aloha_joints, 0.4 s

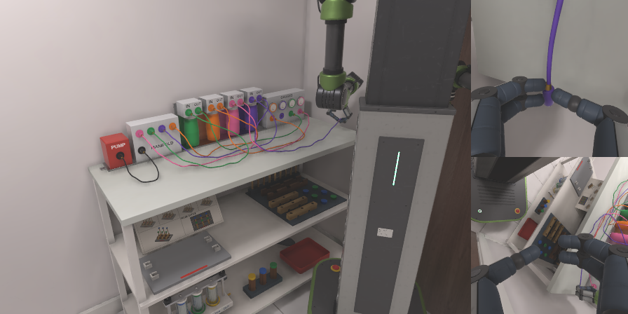R joints -19 -43 140 0 -99 -81, 169 -97 150, -13 63 -77, -11 76 64, 22, tips 0 -20 129, 12 19 131, -12 19 130. L joints -13 -3 98 -38 -77 -88, 510 181 55, 25 -11 -96, 34 94 -2, 6, tips 0 11 128, 12 -12 130, -12 -13 131. Torso joints 758. Base. Camera -1202 175 591, 87 29 -40, 30 -95 -4
[-0.226, -0.061, 1.707, -0.660, -1.341, -1.538, 0.05, 0.000, 0.011, 0.128, 0.012, -0.012, 0.130, -0.012, -0.013, 0.131, -0.334, -0.751, 2.450, 0.001, -1.728, -1.408, 0.17, 0.000, -0.020, 0.129, 0.012, 0.019, 0.131, -0.012, 0.019, 0.130, 0.758, 0.000, 0.000, 0.000]

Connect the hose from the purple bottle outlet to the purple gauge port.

[-0.138, 0.003, 1.692, -0.721, -1.557, -1.384, 0.00, 0.000, 0.002, 0.123, 0.012, -0.005, 0.126, -0.012, -0.003, 0.126, -0.335, -0.751, 2.450, 0.000, -1.728, -1.407, 0.17, 0.000, -0.020, 0.129, 0.012, 0.019, 0.131, -0.012, 0.019, 0.131, 0.758, 0.000, 0.000, 0.000]
